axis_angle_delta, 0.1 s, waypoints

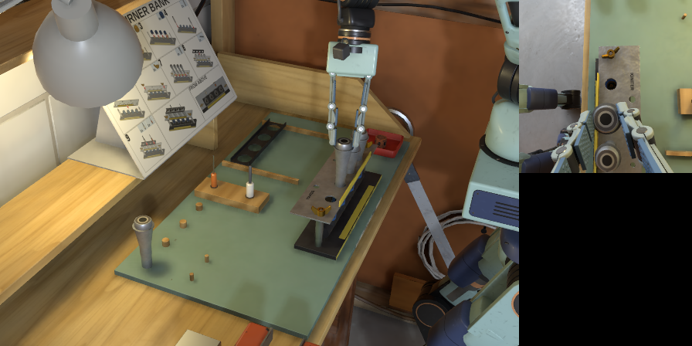R 356 84 217, -9 33 -94, 97 26 0, 32. Base. Camera 55 1199 835, 34 -78 -53, -91 -41 2

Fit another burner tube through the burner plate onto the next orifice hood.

position: 0.0 0.0 -1.3; gripper: 0.0
base: 0.0 0.0 0.0
